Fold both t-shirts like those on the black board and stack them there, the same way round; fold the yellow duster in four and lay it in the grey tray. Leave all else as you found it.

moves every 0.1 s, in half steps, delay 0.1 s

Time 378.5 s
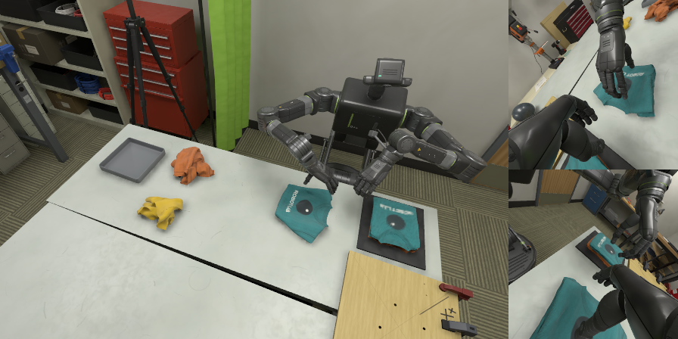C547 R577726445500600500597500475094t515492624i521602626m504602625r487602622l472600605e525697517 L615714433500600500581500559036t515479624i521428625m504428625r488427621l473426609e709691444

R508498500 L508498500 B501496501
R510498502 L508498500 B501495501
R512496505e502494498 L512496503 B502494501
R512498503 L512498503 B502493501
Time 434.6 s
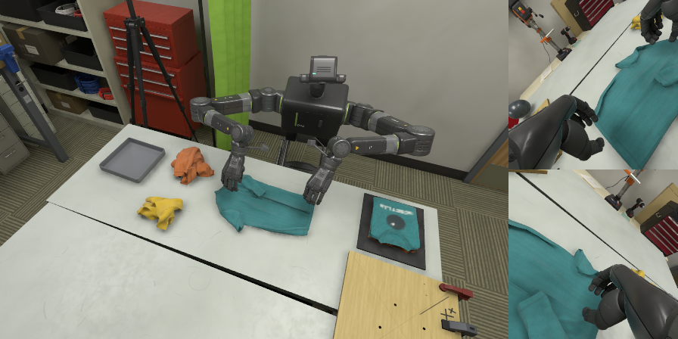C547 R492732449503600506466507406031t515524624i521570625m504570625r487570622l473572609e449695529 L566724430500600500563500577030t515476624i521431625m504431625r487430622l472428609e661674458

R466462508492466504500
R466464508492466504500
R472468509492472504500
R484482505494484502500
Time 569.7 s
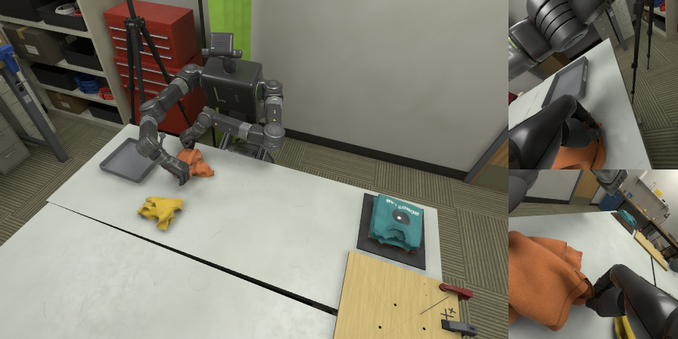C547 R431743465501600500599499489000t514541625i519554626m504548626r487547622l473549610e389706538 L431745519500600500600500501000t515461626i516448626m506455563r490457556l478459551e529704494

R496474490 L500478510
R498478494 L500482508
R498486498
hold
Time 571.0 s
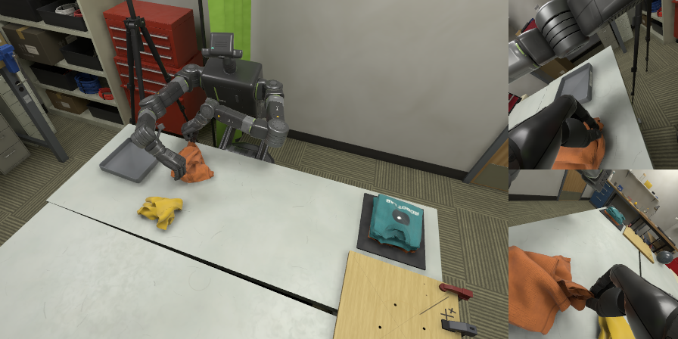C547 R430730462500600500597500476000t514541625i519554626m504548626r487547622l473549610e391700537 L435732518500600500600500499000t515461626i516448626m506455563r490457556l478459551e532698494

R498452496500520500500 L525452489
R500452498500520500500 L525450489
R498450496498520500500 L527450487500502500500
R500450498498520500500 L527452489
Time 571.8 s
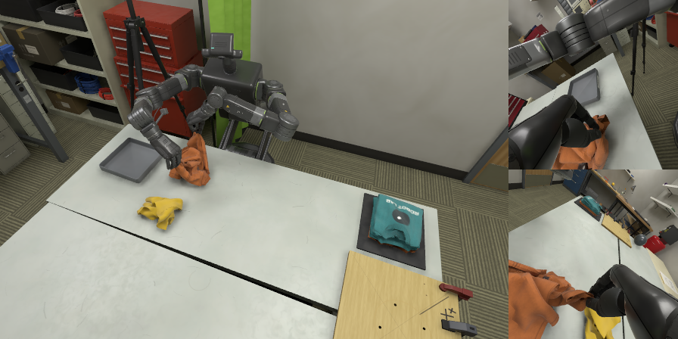C547 R429711459500600500588500452000t514541625i519554626m504548626r487547622l473549610e389689539 L445714513500600500600500496000t515461626i516448626m506455563r490457556l478459551e541690495

R493472512500520500500 L539470474
R493472514500518500500 L539470472e536494508
R491472514500518500500 L539472472e536496508
R493472514500520500500 L539472472500502500500e532496508
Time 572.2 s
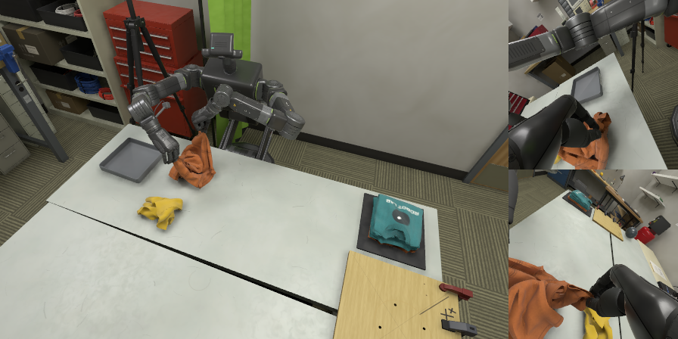C547 R428706461500600500581500441000t514541625i519554626m504548626r487547622l473549610e386687541 L453708507500600500600500495000t515461626i516448626m506455563r490457556l478459551e547689496

R491474512500520500500e483484513 L539472474e530500507
R493472512500518500500 L537470472e524498507
R491470512500518500500 L539470474e528494509
R493472514500520500500 L539472474500502500500e522500507
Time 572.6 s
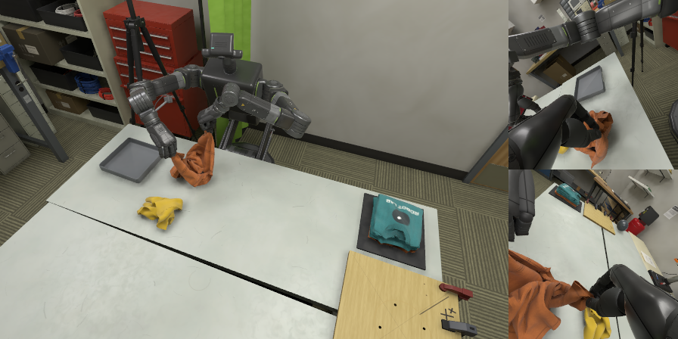C547 R426701463500600500572500431000t514541625i519554626m504548626r487547622l473549610e382683544 L460703502500600500600500494000t515461626i517448626m506455563r490457556l478459551e554688498

R493474512500520500500 L539470474e522498507
R493472512498520500500 L537472472
R491472512498518500500 L537470472
R491472514500518500500 L537470474
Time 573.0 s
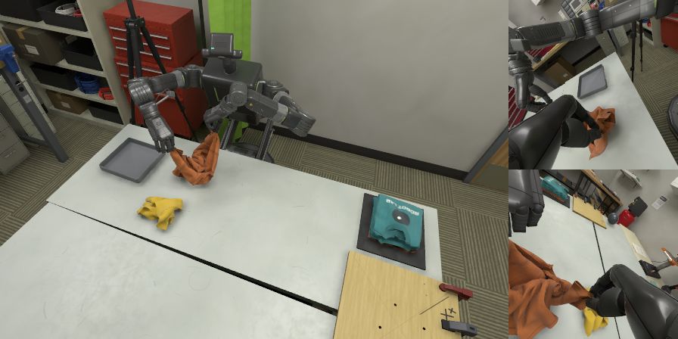C547 R425696465500600500562500422000t514541625i519554626m505548626r487547622l473549610e380680546 L468698496500600500600500493000t515461626i517448626m506455563r490457556l478459551e558687500

R491472514500520500500 L539470474500502498500
R493472514500520500500 L539472474
R495478518500518500500 L539476474
R497484524500516500500 L537482474498500500500
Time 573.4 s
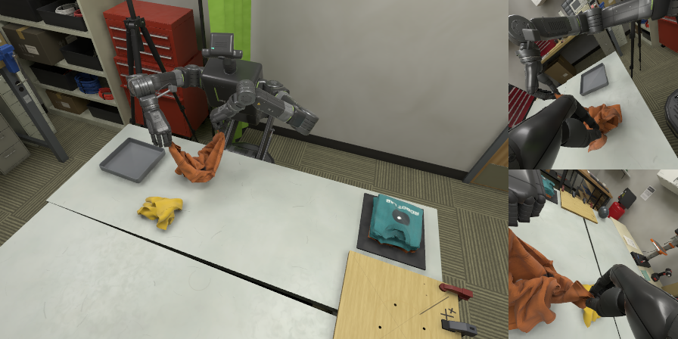C547 R423691467500600500551500414000t514541625i519554626m505548626r487547622l473549610e378677549 L475692490500600500600500492000t515461626i517448626m506455563r490457556l478459551e561686501

R499488528500516500500 L537486472
R501488530500516500500 L537488474
R499488528500516500500 L537486474e518500509
R499488528500516500500 L539486474e516496509
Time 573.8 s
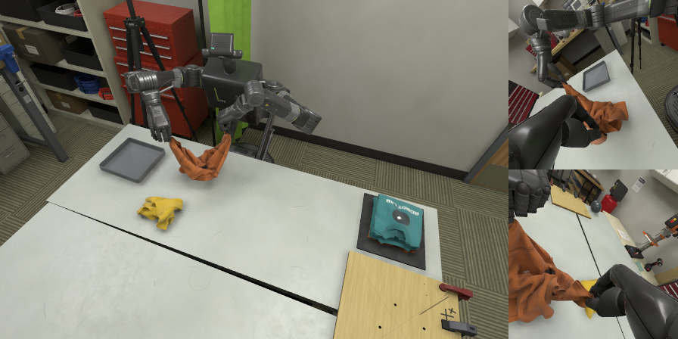C547 R423689472500600500541500409000t514541625i519554626m505548626r487547622l473549610e375676552 L483690484500600500600500492000t515461626i517448626m506455563r490457556l478459551e565686502

R501488528500516500500 L537486474
R501488530500516500500 L537488474
R501488530500516498500 L537488474
R499488528500516500500 L539486472
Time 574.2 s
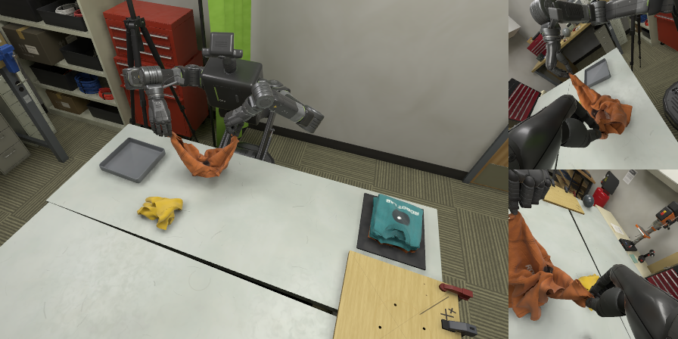C547 R424687477500600500531500405000t514541625i519554626m505548626r487547622l473549610e372674555 L490688478500600500600500492000t515461626i517448626m506455563r490457556l478459551e567686504

R499488528502516500500e493484514 L537484474
R499488528502516500500 L537486474
R499488528500516500500 L537486474
R499488530500516500500 L539486474
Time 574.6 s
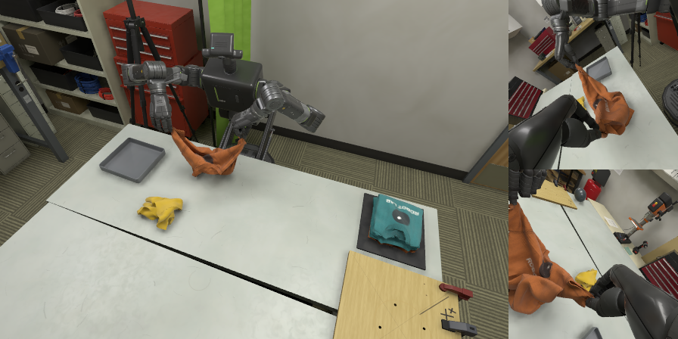C547 R424685482500600500521500402000t514541625i519554626m505548626r487547622l473549610e370671558 L498686473500600500600500492000t515461626i517448626m506455563r490457556l478459551e569686504

R499488530500514500500 L537486474
R499488528500514500500 L535488476e502490504
R499492518500510500500 L525490483
R500494510
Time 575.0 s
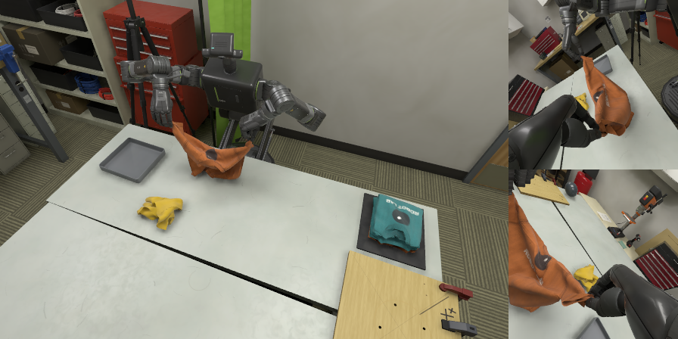C547 R424684487500600500511500401000t514541625i519554626m505548626r487547622l473549610e369669561 L505684467500600500600500492000t515461626i517448626m506455563r490457556l478459551e569684505

hold
hold
L498498502500500500500
hold
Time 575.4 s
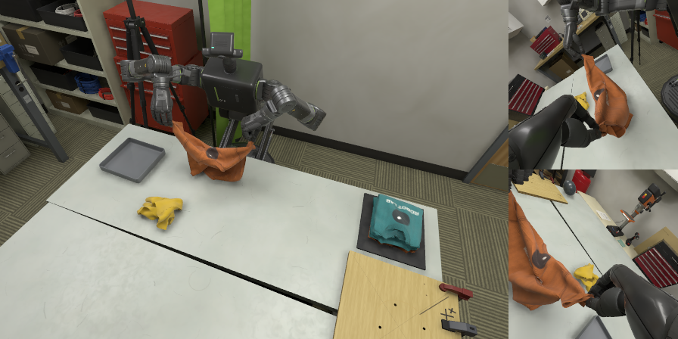C547 R423683488500600500510500400000t514541625i519554626m505548626r487547622l473549610e369668562 L506684466500600500600500492000t515461626i517448626m506455563r490457556l478459551e569684505

hold
R498498504
R498498504
hold
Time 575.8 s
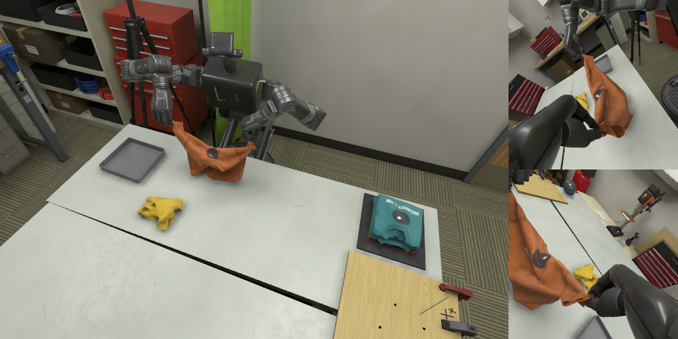C547 R423683488500600500510500400000t514541625i519554626m505548626r487547622l473549610e369668562 L506684466500600500600500492000t515461626i517448626m506455563r490457556l478459551e569684505

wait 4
R500496504 L500496504
R500488506 L500488504
R500476506498500500500e506498494 L500476506e488494497
R500464506e508492494 L500464508498500502500e482484499
R500456506e512480497 L500456508e482472503
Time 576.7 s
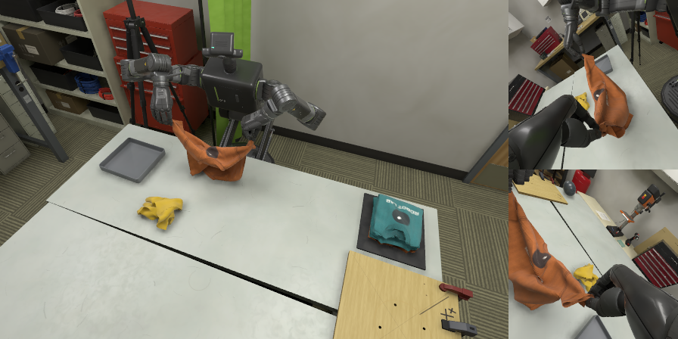C547 R424681488500600500510500400000t514541625i519554626m505548626r487547622l473549610e369667562 L506682466500600500600500492000t515461626i517448626m506455563r490457556l478459551e569683505

R502448508e514466503 L500448506498500500500e482456509
R502446506e516462503 L500444504e480450509
R498442502e520464499 L498440502e474450505
R498452500498502500500e516470501 L498450502e480458505
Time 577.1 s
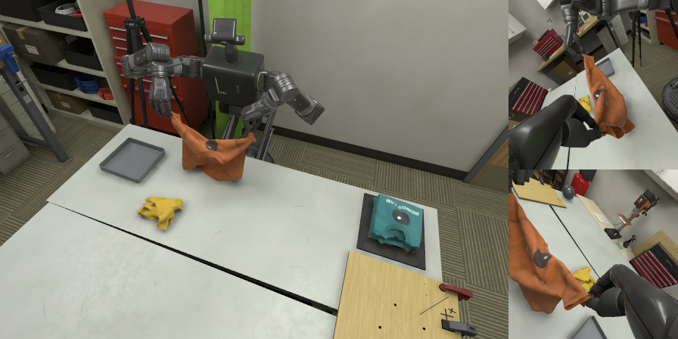C547 R424671489500600499510499401000t514541625i519554626m505548626r487547622l473549610e372661562 L506672468499600499600500492000t515461626i517448626m506455563r490457556l478459551e566675506

R498460502e512472503 L498460502e484464507
R500460504e512466507 L500460502e488460509
R500456504e514464505 L500454504e487456511
R500458502e514466505 L500458504e489456511
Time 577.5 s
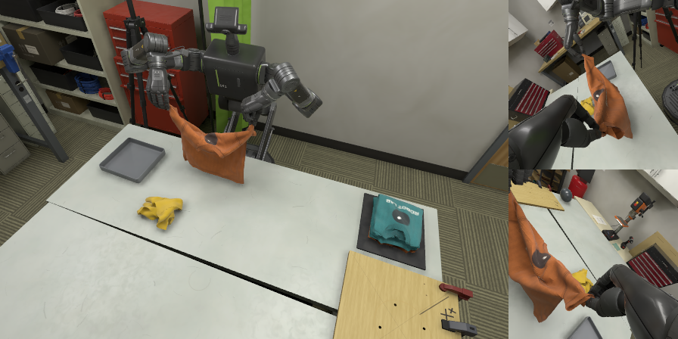C547 R424663489500600498509498400000t514541625i519554626m505548626r487547622l473549610e374655563 L506663467500600499600500492000t515461626i517448626m506455563r490457556l478459551e562667508

R498456502e514462505 L498456502e487454511
R498456502e514460505 L498456502e486452509
R498454502e514460505 L498452502e484450509
R500452502e516458503 L498450502e484448509
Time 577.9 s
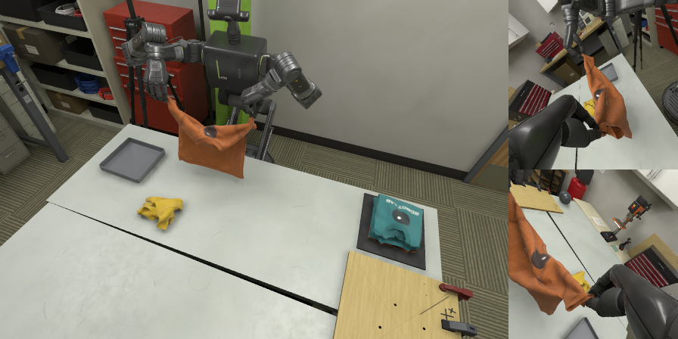C547 R424654489500600498509498400000t514541625i519554626m505548626r487547622l473549610e377647564 L506655467500600499600500492000t515461626i517448626m506455563r490457556l478459551e560658510

R498452502500500500500e514458505 L498452502e486450509
R498458502e514464503 L500458502e488456509
R498456500e514462503 L500456502e486454507
R500456500e512462503 L498456502e488452509
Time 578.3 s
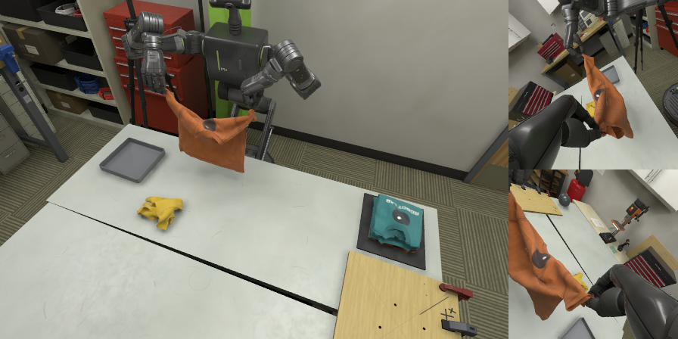C547 R424646489500600499509499400000t514541625i519554626m505548626r487547622l473549610e379640565 L506646467500600499600500492000t515461626i517448626m506455563r490457556l478459551e558648512

R498454502500500500500e512460503 L498452502e488448509
R498450504e514458503 L498450502e488446509
R498448502e514456501 L498446502e484444507
R500452502e512458501 L500452502e486448505
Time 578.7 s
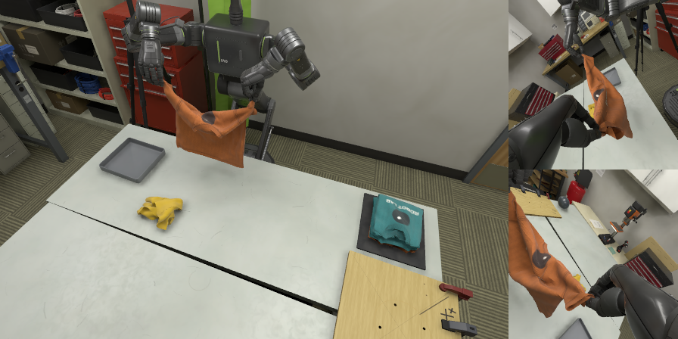C547 R424637489500600499510499400000t514541625i519554626m505548626r487547622l473549610e381632566 L506637467500600499600500492000t515461626i516448626m506455563r490457556l478459551e556638514

R500454500e512460499 L498454502e486450505
R498452500500500500500e512460499 L498450502500500500500e486448505
R498456502e512466497 L498454502e486454503
R498460504e510470494 L500460502e486460501
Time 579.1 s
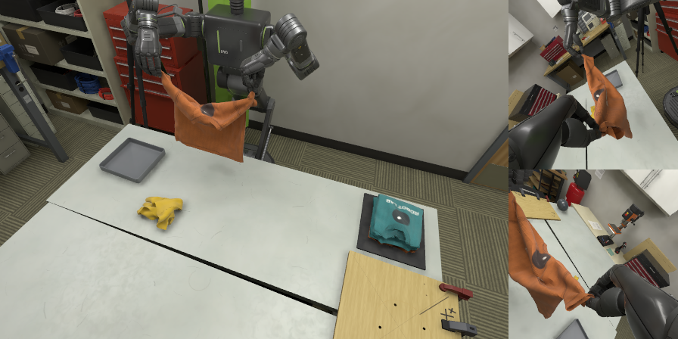C547 R424627488500600499510499400000t514541625i519554626m505548626r487547622l473549610e384623566 L506628467500600499600500492000t515461626i516448626m506455563r490457556l478459551e553629515

R500466502500500500500e508474494 L500468502e490466502
R498474502e506482496 L500474502e492474500
R498486502e508494492 L498486502e492486498
Re506504494 Le492496498
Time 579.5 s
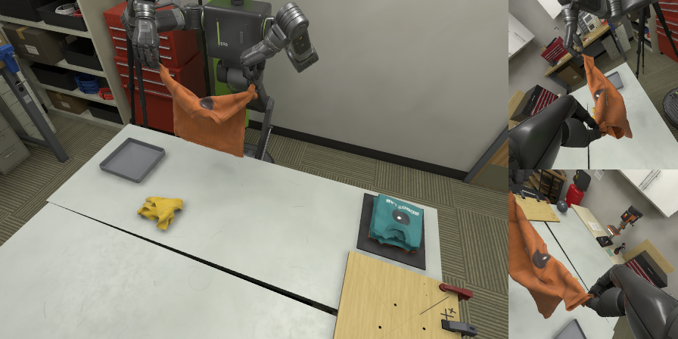C547 R423621488500600500510500400000t514541625i519554626m505548626r487547622l473549610e385618565 L506621466500600499600500492000t515461626i516448626m506455563r490457556l478459551e552622515

hold
R500496504
L500492506500500500500
hold
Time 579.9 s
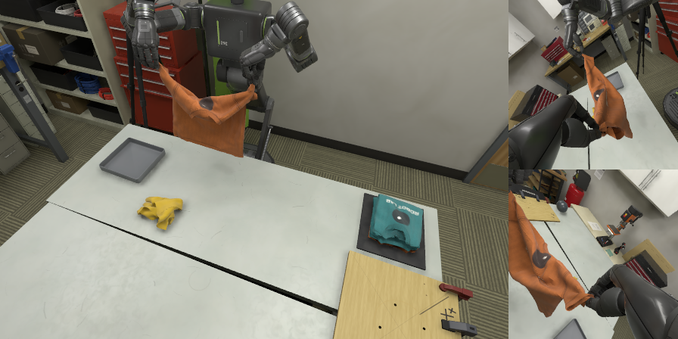C547 R423621488500600500510500400000t514541625i519554626m505548626r487547622l473549610e386619565 L506621466500600499600500492000t515461626i516448626m506455563r490457556l478459551e551622515

L500496504
R490498506 L508498500
R478498509 L520498497e514486503
R467496510 L530496495502500500500e522480507
